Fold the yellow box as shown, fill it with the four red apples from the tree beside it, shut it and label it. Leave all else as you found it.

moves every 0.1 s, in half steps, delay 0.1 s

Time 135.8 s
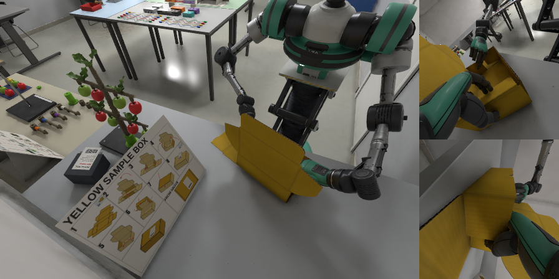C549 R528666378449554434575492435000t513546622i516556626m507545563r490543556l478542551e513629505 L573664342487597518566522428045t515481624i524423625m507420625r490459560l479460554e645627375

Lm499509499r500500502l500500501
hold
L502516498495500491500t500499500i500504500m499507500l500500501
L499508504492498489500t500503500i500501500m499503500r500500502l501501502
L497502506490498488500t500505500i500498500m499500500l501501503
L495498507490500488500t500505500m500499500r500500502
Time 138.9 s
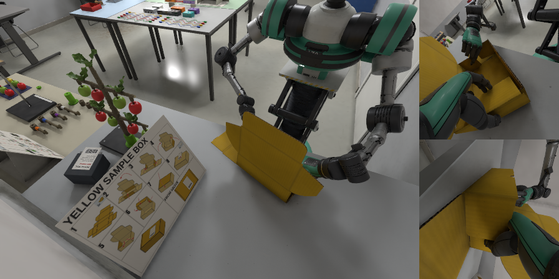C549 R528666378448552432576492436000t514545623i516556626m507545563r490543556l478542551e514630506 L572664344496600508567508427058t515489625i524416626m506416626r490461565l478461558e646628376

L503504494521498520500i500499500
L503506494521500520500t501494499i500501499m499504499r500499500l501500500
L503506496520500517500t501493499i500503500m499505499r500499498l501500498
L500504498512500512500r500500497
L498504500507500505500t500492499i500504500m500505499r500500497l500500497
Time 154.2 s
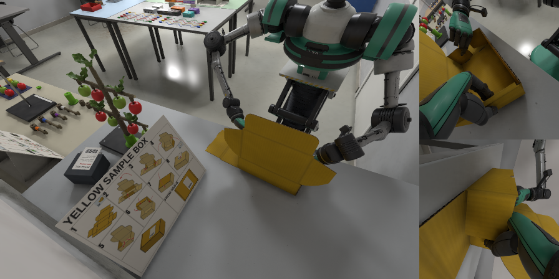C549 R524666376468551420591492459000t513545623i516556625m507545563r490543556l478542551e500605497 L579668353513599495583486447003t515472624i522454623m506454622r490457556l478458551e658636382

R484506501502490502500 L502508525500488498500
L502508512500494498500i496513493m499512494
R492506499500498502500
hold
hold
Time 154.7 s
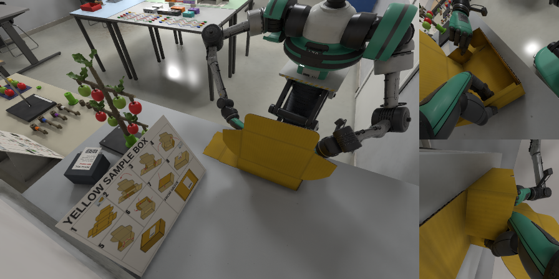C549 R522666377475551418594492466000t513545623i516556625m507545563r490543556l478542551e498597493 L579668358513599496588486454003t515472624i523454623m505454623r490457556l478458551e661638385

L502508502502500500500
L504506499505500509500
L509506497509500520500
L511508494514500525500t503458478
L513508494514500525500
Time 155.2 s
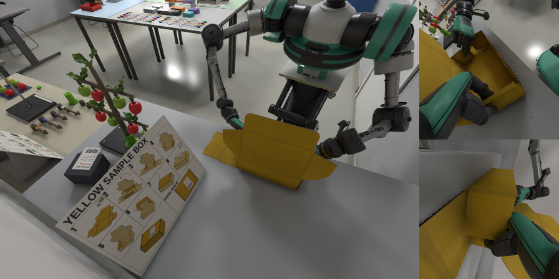C549 R522666377475551418594492466000t513545623i516556625m507545563r490543556l478542551e498597493 L579667358506600499589494454003t515472624i523454624m505454623r490457556l478458551e664639387

L513510492514500525500
L513510492514500525500t503460480m499515491
L511512494
L509512495503498505500i494517491m499516490
hold
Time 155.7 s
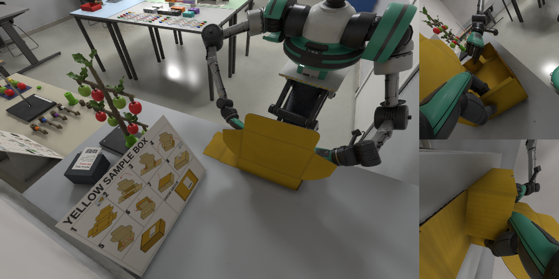C549 R522666377475551418594492466000t513545623i516556625m507545563r490543556l478542551e498597493 L580667357485598510587518454003t515469623i524451625m506451625r490456556l478458551e668642391

hold
Lt500480493i499500500m500501500r500500501l501500500
Lt498519500i499500500
Lt498521501i500501500m500501500
Lm500503498r500500499
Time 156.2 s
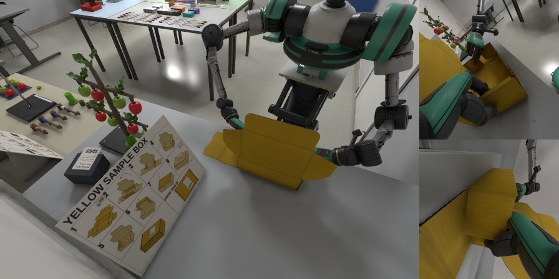C549 R522666377475551418594492466000t513545623i516556625m507545563r490543556l478542551e498597493 L580667357484598509587519454009t514473623i524449626m506449626r490455557l478458551e668642391

Lt499509500i500504499m500504498
hold
Rt508538476 Lt500497500m500503499
Lt500496500
hold
hold
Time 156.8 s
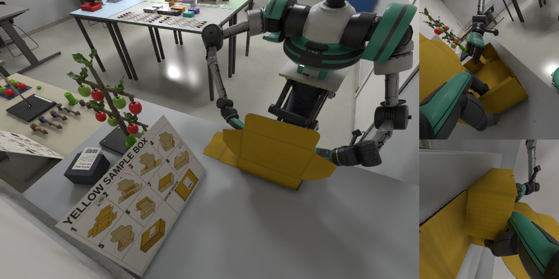C549 R522666377475551418594492466000t513545623i516556625m507545563r490543556l478542551e498597493 L580667357484598509587519454020t513485624i525450626m506450626r490455556l478458551e668642391

Li499491502m498495499
Lm497491500
Li499491502m497491500
Li497495500m498500497r500501500
Li497501499m500506496
Li498504498m501508497
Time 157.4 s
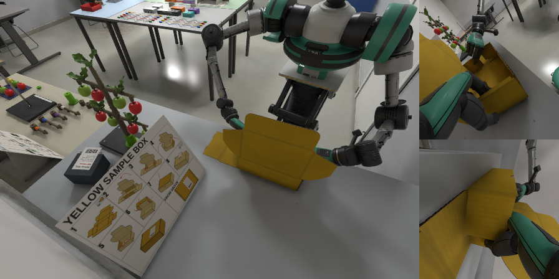C549 R522666377475551418594492466000t513545623i516556625m507545563r490543556l478542551e498597493 L580667357484598509587519454028t513485623i523440628m503442625r490455557l478458551e668642391

Li499508497
Li500507497m501504500
Li500506497m501505499
Lm501507498
Li499504498m501507496
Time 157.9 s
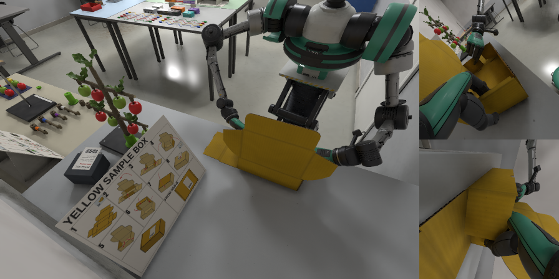C549 R522666377475551418594492466000t513545623i516556625m507545563r490543556l478542551e498597493 L580667357484598509587519454021t513485623i521448624m504449623r490455556l478458551e668642391

Li499505497m500507495
Li499506497m500507494
L507516495504500499500i499507497m499506494
L507522495
L509526495504498499500i500506498m500505496
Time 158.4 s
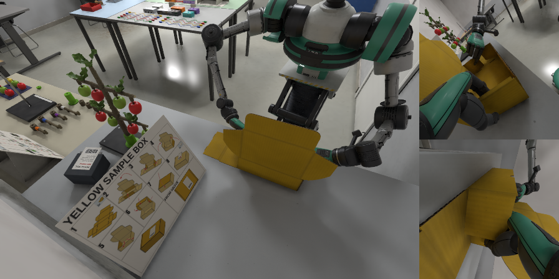C549 R522666377475551418594492466000t513545623i516556625m507545563r490543556l478542551e498597493 L580667357483598510587520454018t513484623i520451622m504451621r490456556l478459551e668642391

Rt509538475 L511530496504498499500m501504497r500500501
L511534494506498499500i501504499m502503499
L513538494i501503499m501502501
L513540494505498495500i501502499m502500502
L511542496504500490500i501500499m501499503
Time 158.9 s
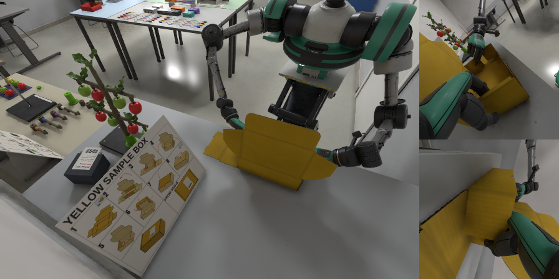C549 R521666377475551418594492466000t513545623i516556625m507545563r490543556l478542551e498597493 L580667357480598509586522454018t513484623i521452623m505451621r490456556l478459551e669642392

L511542496504498486500i500500499m500498502
L511540496504498486500i498499499m498498501
L509540497504498486500m498500499
L509540497504498486500i498500500m499501498
Li498502501
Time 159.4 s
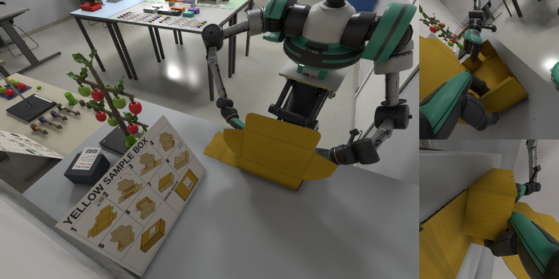C549 R522666377475551418594492466000t513545623i516556625m507545563r490543556l478542551e498597493 L580668357487599504588514454020t513484623i520450622m504449623r490456554l478459551e668641391

Li499504500
Li500505500m501501499
Li502505499m501502498
Li502504498m501502498
Li502500499
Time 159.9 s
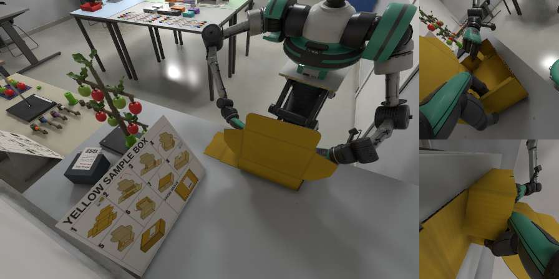C549 R522666377475551418594492466000t513545623i516556625m507545563r490543556l478542551e498598493 L580668357488599504588512454019t513484623i521451624m505450621r490457554l478459551e668641390

L509536497i501498500r500500501
L508526499511500496500i500500501m500501500
L508516499i499500501m500499501r500500501
L508504501510500500500t500502500i499500500m500498500
L506496501t500503500i499498500m500497500
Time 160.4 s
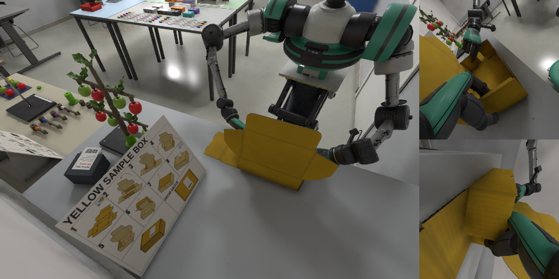C549 R522666377475551418594492466000t513545623i516556625m507545563r490543556l478542551e498597493 L581668357489599507588513454020t513485623i521450624m505449622r490456554l478458551e668641390

L504494501t500504500i500498500m499497500
L502492498502498498500t500505500i500492500m499492501r500501501l500501501
L500494498501500496500t501508501i500476501m500479503r500503503l500502504
L500492498499500494500t502505500i501479500m501479503r500502505l500501503
L498472498495500491500t502500500i502482500m502484502r500502508l501502503
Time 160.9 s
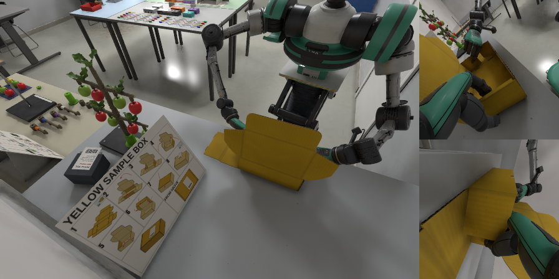C549 R522666377475551418594492466000t513545623i516556625m507545563r490543556l478542551e498597493 L582666357491599508588512454048t514493624i521430625m505430624r490459557l478460554e668640389

L496448499492500487500t501496500i502493500m501493501l501501504
L489426504491500482500t500495501r500500503
L480418509492498485500t500495500m500498500r500500502l500499503
L476444508496486489500t500495500r500500502l500500502
L476478508499472496500t500496500
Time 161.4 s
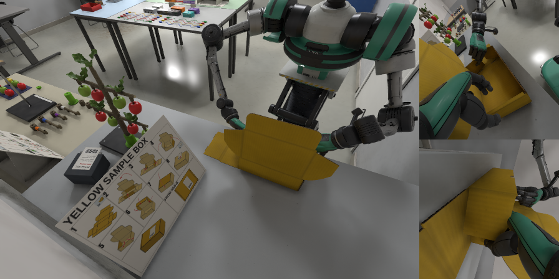C549 R522666377475551418594492466000t513545623i516556625m507545563r490543556l478542551e498597493 L579650358502600501590498455050t515488624i523422625m506423625r490460564l479461558e663636382

L478496511500466500500r500500502
L478498511500466500500
Rt509539474i509461475 L476496508498466500500
L476496508498466500500
L476498510498466500500
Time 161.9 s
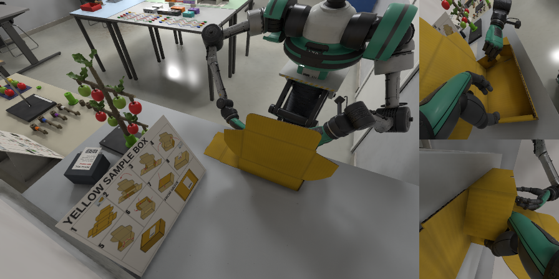C549 R522666377475551418594492466000t513545623i516556625m507545563r490543556l478542551e498597493 L573648360503600501599497485047t515484624i523422625m506422625r491460566l479461559e661637384

L476498510498464500500
L476496508498464500500
L476496508498466500500
L476496510498466500500
L478496509500468500500
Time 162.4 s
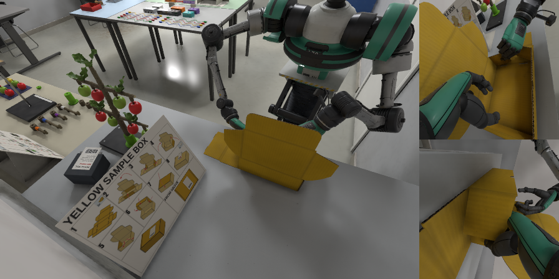C549 R522666377475551418594492466000t513545623i516556625m507545563r490543556l478542551e498597493 L567647363503600501598496518047t515484624i523423625m506422625r491460566l479461559e658639387

L487498506500480500500
hold
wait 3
Rt508534480i508465480
Rt507529484i505473487
Rt504506498i501499500m500500502r500499501
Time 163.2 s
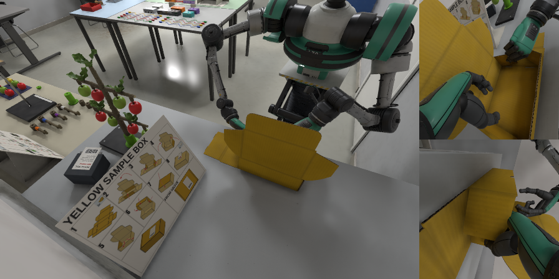C549 R522666377475551418594492466000t513545623i516556625m507545563r490543556l478542551e498597493 L565646364503600501595497530047t515484624i523423625m506422625r491460566l479461559e656641388

Rt500472505i498524503m500500504r500497503l500500501
Rt500455503i498542500m500497508r500499505l501498505
Rt498449500i499538499m500499508r500499508l501498507
Rt502466496i501522497
Rt502481496i501514497m499502504r500499505l500499504
Rt502492498m499501503r500500502l500500502
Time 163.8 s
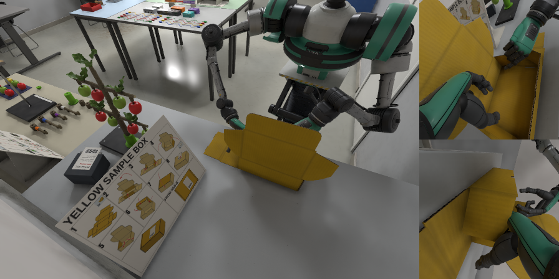C549 R521666377474551418594493466059t513496625i515597626m507543571r490541564l479539558e498597493 L565646364503600501595496530047t515484624i523423625m506422625r491460566l479461559e656641388

R496504497m499500504r500500501l500500501
hold
Rm500500504
hold
hold
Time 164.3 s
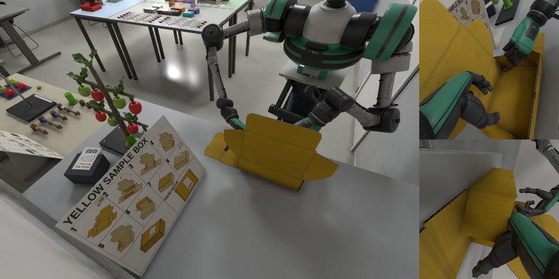C549 R521666377475551418594493466072t515488623i516606624m506544574r490540566l479539559e498597493 L565646364503600501595497530047t515484624i523423625m506422625r491460566l479461559e656640388

hold
Rm501500502
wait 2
R497484495513500494500t500503501i500490502m499500500 L500544498
R497464493529500486500t500509501i500484501m499500500 L500590498
R495448491533500485500t500511501i500483496m500500499 L500610498
R492446497535502485500t500512500i500487490m500500499e519366434 L502606500
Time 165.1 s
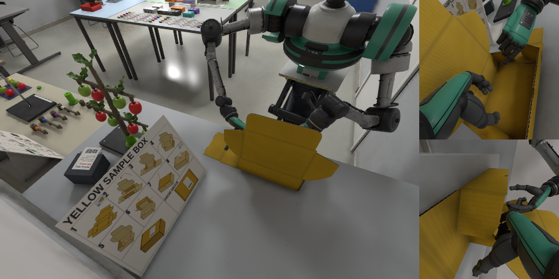C549 R522663376478560423594491466064t515491624i516596625m506544575r490540566l479539559e497588488 L565656364504600501595496530047t515484624i523423625m506422625r491460566l479461559e659643391

R490442500535502485500t500509497i501488483e532370438 L504590501
R485444506535502483500t500510491i501489487e533400459 L504574501
R475460514533504483500t500513483i501490493e519446485 L502552500
R467488529533508481500t500510485i500490498e503484505 L501544504
R460496532531510481500t500511490i500495500e496500510 L505540505i501498501m501499501
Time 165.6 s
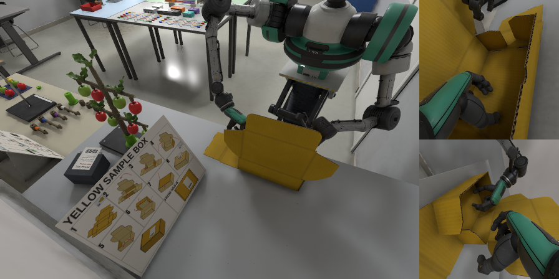C549 R519651380489584447591487460031t516513613i517574608m506544574r490540566l479539559e502561478 L564676364501600500595499530046t515485624i523424625m506423624r491460566l479461559e664646397

R459498528531510481500t501510497i500496500e497502508
R457498526531510481500t500505499i500497499e497504508 L506540503t501499500i502497501
R459498528531510481500t501507498i502489496m500500498r500500498l500500498e497506506
R461498530531510481500t501500500i500499500m501500500r500499500l500499500e498506498 Lt501498501i502495502m500498502
R461500528529510480500t501503500m500500501r500500501l500500501e498510500 Lm500497502
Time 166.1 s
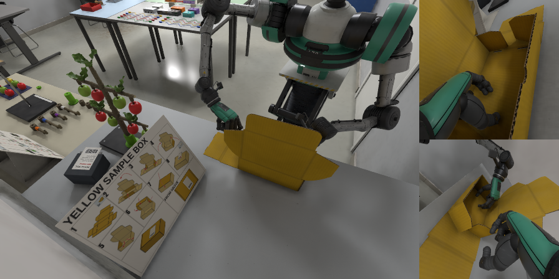C549 R510650389501595470585483450016t516523606i518566607m506544574r490540566l479539559e501562480 L564676363500600500595500530046t515485624i523425624m507424624r491460566l479461559e664646397

R459506528527510482500t500503499i500499500m500500501r500500501l500500501e494518497 Li502495502
R457522530523508485500t500502500i500502500e492534501 Li502494501
R447542526512504490500e487556508 Lt501498500i502494501m500497501
R443572527503500492500i499503501e486582512 Li502493501m500496501
R448588524499500496500e491590509 Li502493501
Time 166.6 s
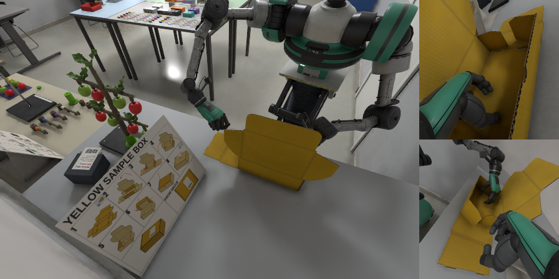C549 R500654398514598489578482441013t517527606i518566607m506543574r490540566l478539560e499570480 L565676363500600500595500530045t515484625i524425625m507423625r491460566l479461559e664646397

R459592518e498586502 Li502492501
R479588507505500507500e505568495
R496578497510500514500e507544483 Lm499496502
R506558491 Li502491501
R505542493503500505500
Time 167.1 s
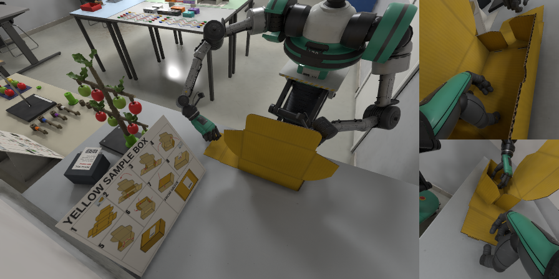C549 R492677403512599492579486440014t517526606i517567608m506543574r490540566l478539560e499590479 L565676363500600500595500530045t515484624i524424625m507423625r491460566l479461559e664646397

R501524496 Lm499495501
Rt500499502 Li502490500
hold
Rt500499503i500500502
R501520496t500498503 Lm500497502
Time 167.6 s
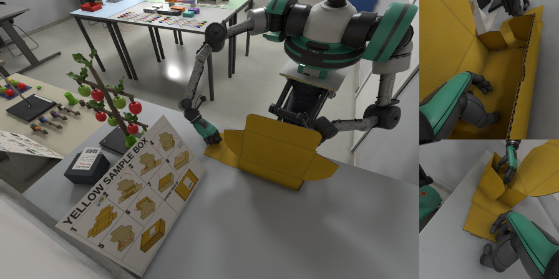C549 R492680403509599493579488440013t517527605i517567606m506543574r490540566l478539560e500592478 L565676364500600500595500530046t515483624i523422625m506421625r491460566l479461559e664646397

R507520491 Lt501501500i502492501
R514518486t500498503 Lm500498502
R521516481t500498504
R522516479i499503503 Lt501501501
R514516486 Li503491501
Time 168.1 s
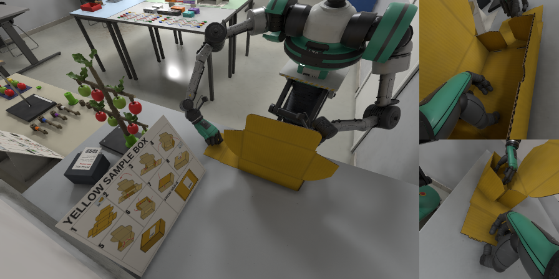C549 R494680401509599493579489439013t517527605i518566607m506543574r490540566l478539560e500591477 L565676364500600500595500530046t515484624i524423625m506422625r491460566l479461559e664646397

R509516491502498498500i499503502 Lt502500501
R509510493505498505500i499503501 Lt502501501
R509500491510500512500e498484502
R512486490517500519500t500501501i499503501e498474502
R512472488520500525500t500503499e499464496 Li501491501m500496502
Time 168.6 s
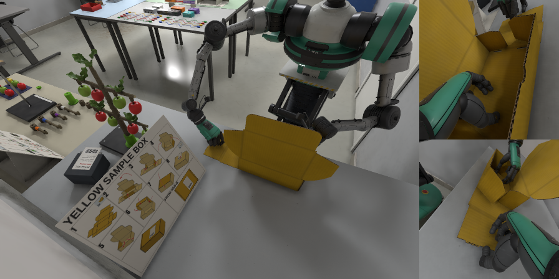C549 R496679400504600497580495440017t517523609i517568609m506543574r490540566l478539560e500589477 L565676364501600500595499530046t515484625i524422625m506423625r491460566l479461559e664646397

R517466484522500530500i500500499e502458488
R521466483522500530500t501506497i500499499e505460479
R525470480524500530500t501508496i500498499e511468471 Lm501496502
R530474476524500530500t502510495e516472464 Lt502501500i501491501
R537476473520500527500t502511494e519476458
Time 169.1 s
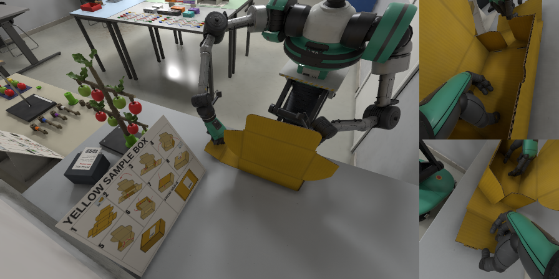C549 R499671399478596517577528442021t516520610i517569608m506543574r490540566l478539560e500580473 L565676364501600500595499530046t515484625i524423625m506423625r491460566l479461559e664646397

R543478472519500523500t501513494 Lm501495502
R549484469515500519500t501514493
R549492469510500514500t501515494
R534504479507500507500 Li500490501
R512512490502498498500
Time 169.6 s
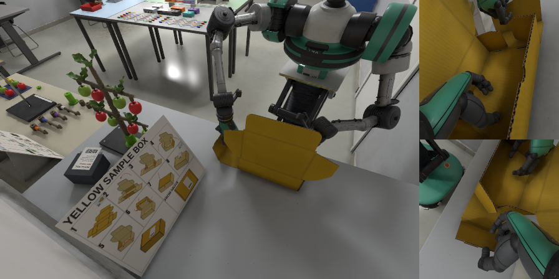C549 R509663393459586531568551448017t518523604i517568608m506543574r490540566l478539560e507572461 L565676364500600499595500530046t515483624i524422626m506422625r491460566l479461559e664646397

R490506498494498487500t499510499
R479498505484500475500 Lt502502500
R472492508481500469500t498505501
R472490510481500469500 Lt502502500i500491500
R464498512479500468500t499496503
